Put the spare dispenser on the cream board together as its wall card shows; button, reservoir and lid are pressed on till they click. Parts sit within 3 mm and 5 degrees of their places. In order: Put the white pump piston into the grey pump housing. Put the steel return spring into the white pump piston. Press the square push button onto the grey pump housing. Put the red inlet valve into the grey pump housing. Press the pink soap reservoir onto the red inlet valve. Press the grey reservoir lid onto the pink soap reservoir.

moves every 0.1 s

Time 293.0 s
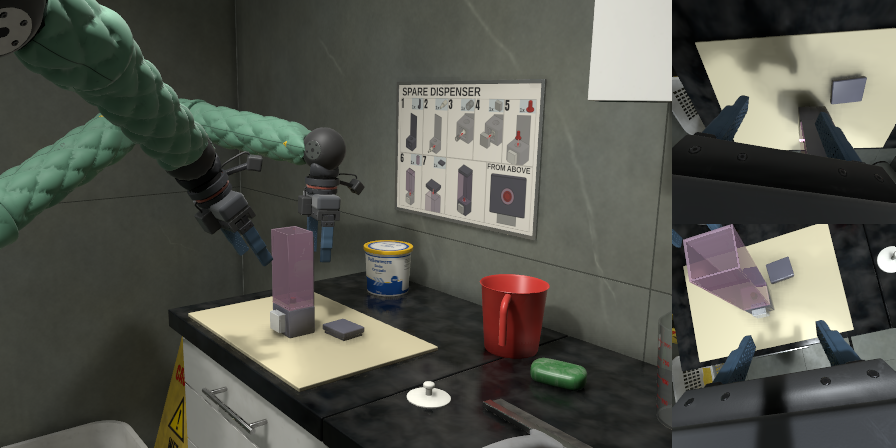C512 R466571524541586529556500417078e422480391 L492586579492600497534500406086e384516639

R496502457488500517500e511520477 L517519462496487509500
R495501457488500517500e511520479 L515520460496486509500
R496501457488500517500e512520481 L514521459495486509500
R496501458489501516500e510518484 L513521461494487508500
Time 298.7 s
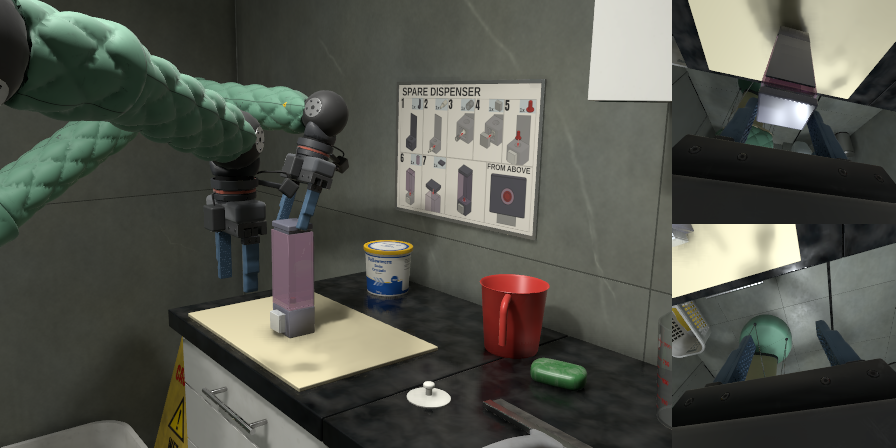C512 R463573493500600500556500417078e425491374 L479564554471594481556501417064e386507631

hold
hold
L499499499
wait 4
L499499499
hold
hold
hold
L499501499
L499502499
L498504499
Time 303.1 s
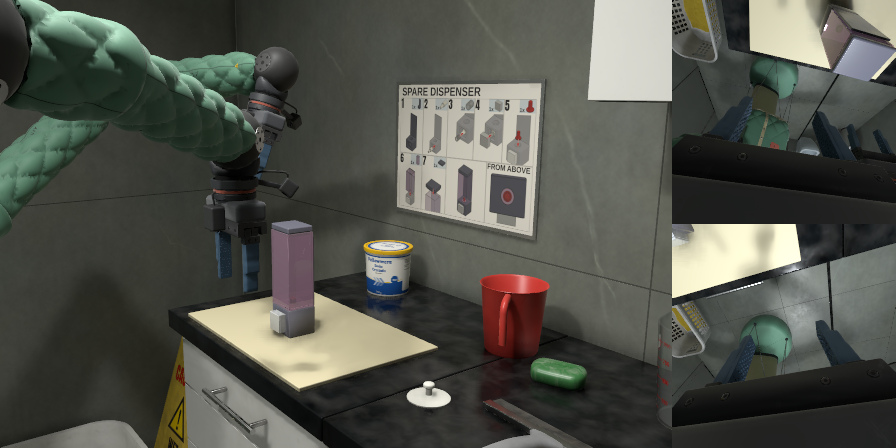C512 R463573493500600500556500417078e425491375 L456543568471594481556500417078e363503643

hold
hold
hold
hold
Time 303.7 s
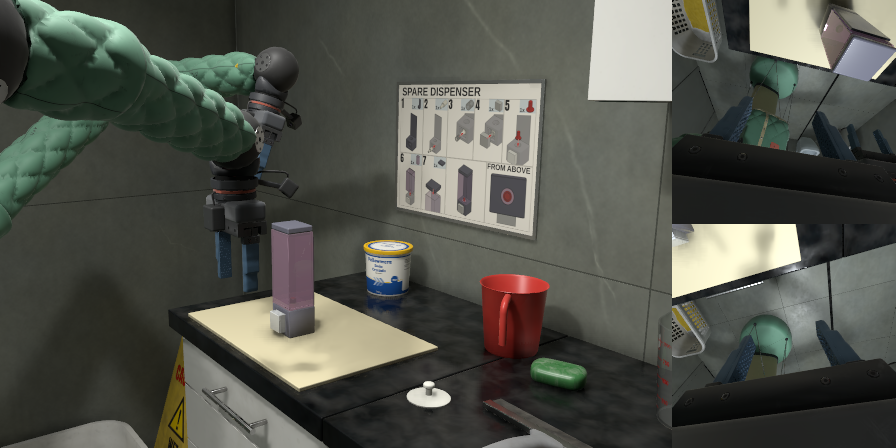C512 R463573493500600500556500417078e425491375 L456543568471594481556500417078e363503643

done
